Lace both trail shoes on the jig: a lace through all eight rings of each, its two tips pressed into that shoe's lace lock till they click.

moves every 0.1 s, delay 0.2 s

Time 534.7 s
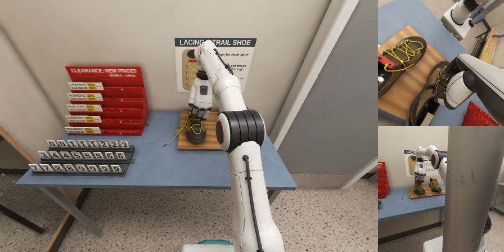C540 R515615420490588547498547412003t524549654i525585657m509561605r486557594l469555585e532561319

R490500498513502503500
R493501500510502502500
R496502501506501501500
hold
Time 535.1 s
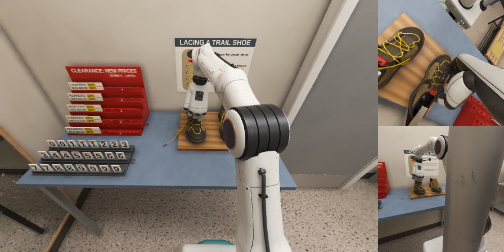C540 R510615421490577563494562422003t524549654i525585657m509561605r486557594l469555585e532551305

R501499499501499501500
hold
R501499499
hold
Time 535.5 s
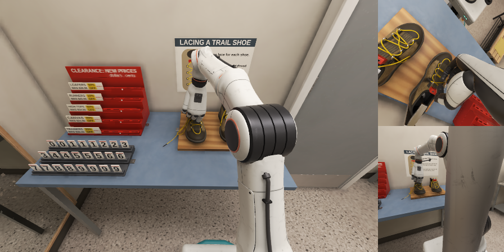C540 R510615421489575565493564424003t524549654i525585657m509561605r486557594l469555585e533550304

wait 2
R511498500495491507500
R521497502491481515500
R525499505490479518500
R518503505490480516500
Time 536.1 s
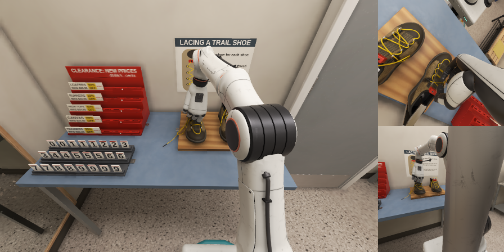C540 R512615421478578559497560420003t524549654i525585657m509561605r486557594l469555585e536553309

R513507506491482514500
R507509506494486511500
R503509505496490508500
R502508504496491507500
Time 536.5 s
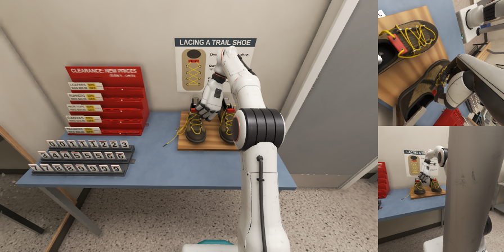C540 R518617422446576536509548413003t524549654i525585657m509561605r486557594l469555585e543568326

R502507504497493506500
R500505503
R499501500500499501500
R500499499
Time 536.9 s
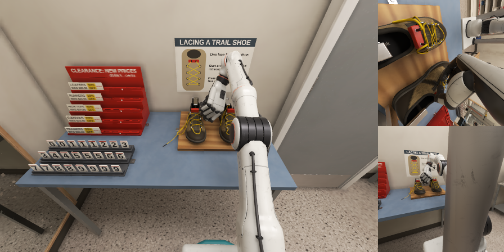C540 R518621423435572525515544412003t524549654i525585657m509561605r486557594l469555585e545579334

hold
hold
hold
hold
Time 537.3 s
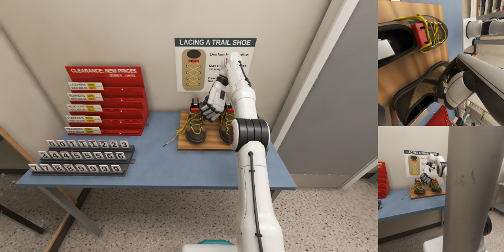C540 R517621424435572525515544412003t524549654i525585657m509561605r486557594l469555585e545579334

hold
R500499498
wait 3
R502502498501500505500
R502505498503501511500
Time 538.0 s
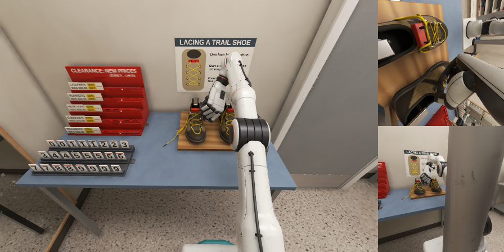C540 R517621423435572525515544412003t524549654i525585657m509561605r486557594l469555585e545579334

R503506499504501511500
R501503500503501507500
R499501500
R498501500
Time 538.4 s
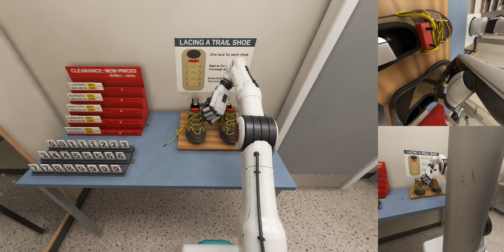C540 R517623424427562528509549413003t524549654i525585657m509561605r486557594l469555585e548574330

R498501500
hold
hold
hold
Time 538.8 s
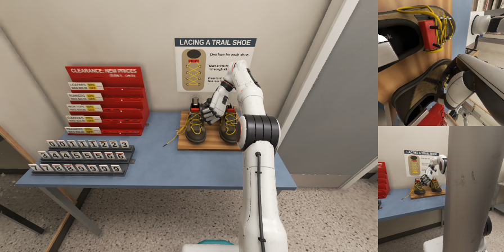C540 R516623424426561528508550413003t524549654i525585657m509561605r486557594l469555585e548574330

Rt500505500i500495500
hold
Ri500495500
Rt500503500i500495500
Ri501495500
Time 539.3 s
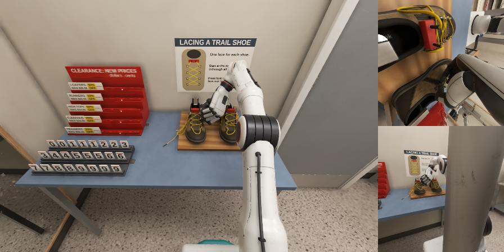C540 R516623424426561528508550414000t524553654i526581657m509561605r486557594l469555585e548574330

Rt500503501i501495500
Rt500503500i501495499
Rt500504500i500495499
Rt500505500i500495499
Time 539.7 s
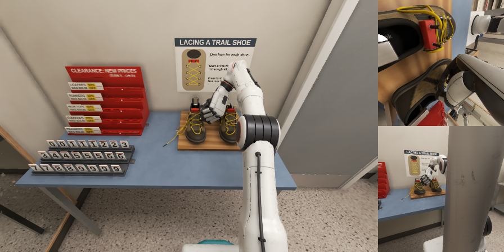C540 R516623424426561528508550414000t524556655i527575657m509561605r486557594l469555585e548574330

Rt501504497i501496497r500500499l501500499
Rt502511493i502489493m500500496r500500496l501501497
Rt503518489i504482488l501501496
Rt503520489i504482488m500500495r500500496l501501496
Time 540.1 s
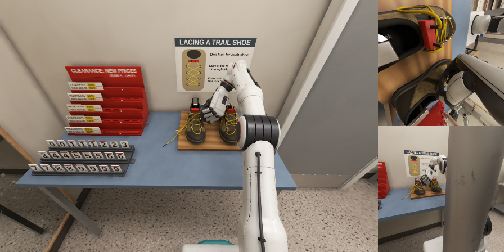C540 R516623424426561528508550414000t524557655i526574657m509562604r486557592l470555584e548574330

Rt503520488i504481488m500500495r500500496l501501496
Rr500500496
Rm500500496r500501496l500501497
Rt503521488m500500496r500501496l500501497
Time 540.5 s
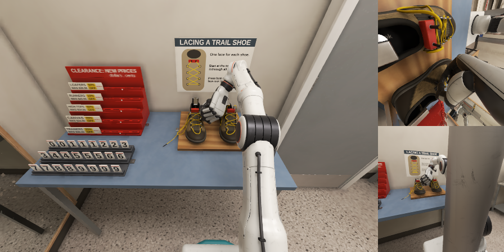C540 R516623424426561528508550414000t524557655i527574657m510562597r486557587l470557578e548574330

hold
Rm500500496r500501496l500501497
hold
R504498497500502498500i504481487m500501497r499501497l500501497
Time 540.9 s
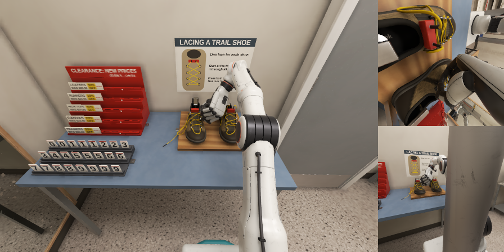C540 R516623424426561528508550414000t524557655i527574657m510562593r486558583l469558575e548574330

R511496494500504496500
R514493488500510492500m500502498r499502499
R512493482499516487500
R508492478498519483500
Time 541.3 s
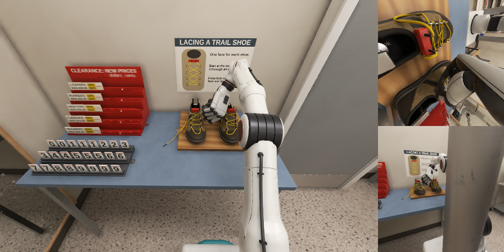C540 R521623422433566534504549413000t524557655i527574657m510563590r486559580l469559572e548567325

R509492477497522480500
R511492474497526476500
R510494471496525477500
R505498472495521482500
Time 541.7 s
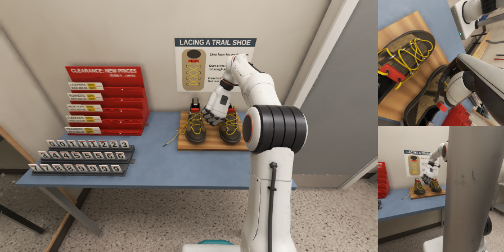C540 R527620413469581550488549413000t524557655i527574657m510564589r485560580l469559572e542551307

R500503473494517488500
R494507472493512493500
R490510469492508497500
R485514465491507501500
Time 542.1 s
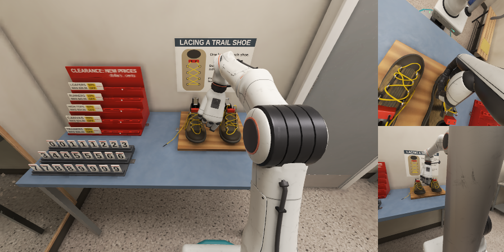C540 R529622401499588548474547415000t524557655i527574657m510564589r485560580l469559572e538546297

R483518463490507503500
R482519462489506503500
R481518461489506503500
R482517462489506503500
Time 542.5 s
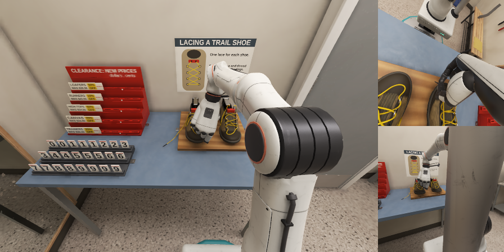C540 R522630385502593536465534413000t524557655i527574657m510564589r485560580l469559572e537543291

R486517464489505503500
R495516470489504503500
R506515476487503503500
R517515483486501502500
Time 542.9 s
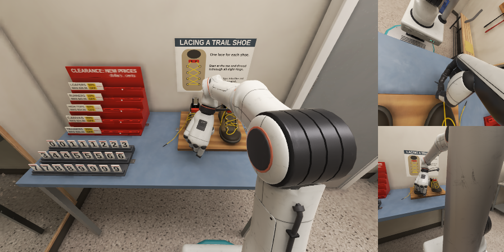C540 R516638369502598522457520412000t524557655i527574657m510564589r485560580l469559572e537542288

R521515487486500501500
R518514492489500501500
R510515497493500501500
R499516501496500500500
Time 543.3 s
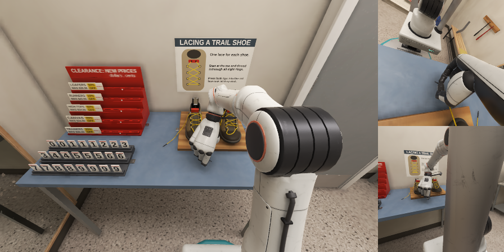C540 R523645362500600504455503411000t524557655i527574657m510564589r485560580l469559572e539545295

R494513502
R496506501
hold
Rt503518490i504483489
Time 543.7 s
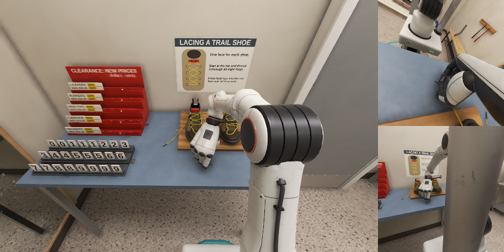C540 R522650363500600499455500411000t524557655i527574657m510564589r485560580l469559572e538547300

Rt502515492i503485491m500500501l501500501
Rt501509496i501492496l500500501
Rt500501500i500499500m500500499l500500499
Rt500499500i500501500m500500499l500500499
Rt500498500i500502500
Rt500498499i500503500
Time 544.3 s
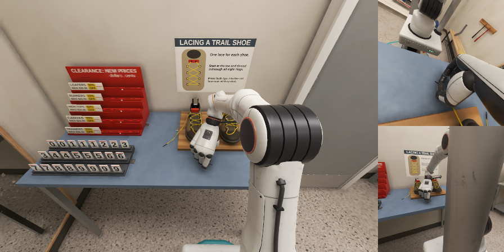C540 R522650363500600500455500411000t524556655i526574657m510564589r485561580l468559572e538547300

Rt500497500i499504501
Rt500491501i498511501m500499506r500499502l501498504
Rt500490501i498513501m499499508r500499506
Rt500490500i498512500m499498511r500498505l501498508
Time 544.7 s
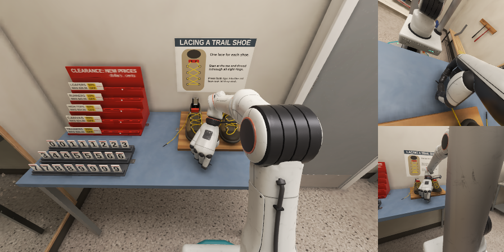C540 R522650363500600500455500411000t524554655i526576656m510564589r485561580l468559572e538547300

Ri499508500m499501506r500498509
R499498501m500502505
R495493503t501502500i500501501m500500506r500499507l501499505
R490491505t501509498i501496499m500498504r500500502l501499503
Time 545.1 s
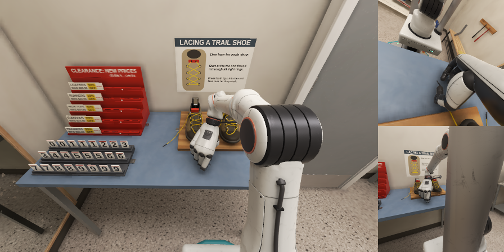C540 R522650363500600500455500411011t524543655i525590656m509563600r486558589l469556580e538547300

R484492507t501515496i502489496m500499499r500500498l501500499
R484495507t500502500i500497500m500500501r500500501l501500501
R492497504t500498500i500499500m500500501r500500501
Rt501503498i501494498m500500498r500501498l500500499
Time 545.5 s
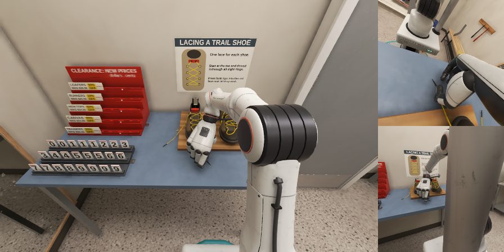C540 R517647365500600500455500411000t525554652i526584654m509562603r486557591l470556582e536548302

Rt500497501i500500501m500500501r500500501l500500501
Rt500503499i500496499m500500499r500500498l500500499
R500499499t499495503i499503503m500500503r500500502l501500502
Rr500500501
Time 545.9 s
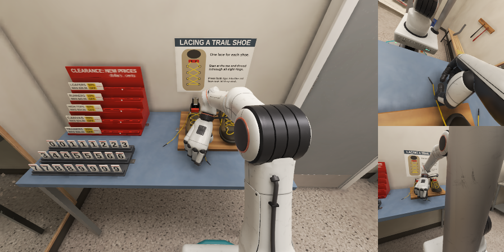C540 R516647366500600500455500411000t525552653i526583655m509562603r486557592l469555583e536548302

hold
Ri500501500
hold
hold
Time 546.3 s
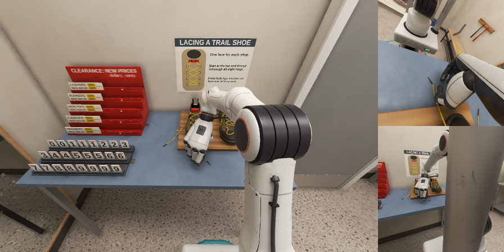C540 R515646366500600500455500411003t524549655i525585657m509562605r486557593l470555584e536548302

R501499500
hold
hold
hold
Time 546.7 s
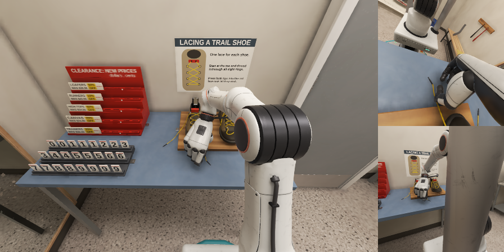C540 R516646366500600500455500411004t524548655i526585657m509562605r486557594l470555584e536548302

R512502497
R521505496
R516505497
R505503499
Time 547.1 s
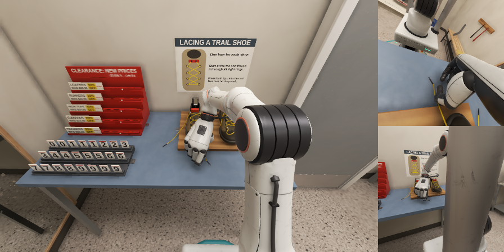C540 R519647366500600500455500411004t524548655i526585657m509562605r486557594l470555584e538548301

R501502500
R501502499
R501504499
R500506499
